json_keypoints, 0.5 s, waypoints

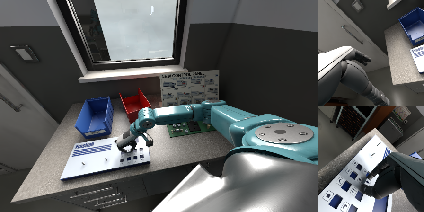R 404 -83 45, 0 2 -100, 44 90 2, 8, tips 15 30 124, 16 62 126, 7 44 63. L 419 320 352, 0 0 -100, -100 0 0, 96, tips 15 12 123, 21 -106 124, 4 -106 125. Base. Head -37 41. Camera 105 -50 565, 60 -45 -66, -60 -80 0
{"right": {"points": [404.6, -85.9, 165.2, 397.8, -95.7, 44.9, 410.3, -70.4, 45.5], "thumb": [15.1, 29.8, 124.1], "index": [15.9, 62.1, 125.6], "middle": [6.6, 43.9, 62.9]}, "left": {"points": [419.3, 320.2, 471.7, 361.3, 320.1, 351.7, 477.3, 320.2, 351.7], "thumb": [15.2, 12.0, 123.1], "index": [21.2, -105.7, 124.2], "middle": [4.1, -106.2, 125.3]}, "base": [0.0, 0.0, 0.000], "head": [-0.643, 0.719]}

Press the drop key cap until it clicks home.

{"right": {"points": [400.1, -94.8, 181.4, 392.4, -108.4, 61.2, 407.4, -77.9, 61.6], "thumb": [15.1, 26.7, 124.1], "index": [14.9, 67.5, 125.6], "middle": [6.6, 43.0, 72.4]}, "left": {"points": [419.3, 320.2, 471.8, 361.3, 320.1, 351.8, 477.3, 320.2, 351.7]}, "base": [-0.1, 0.1, 0.000]}
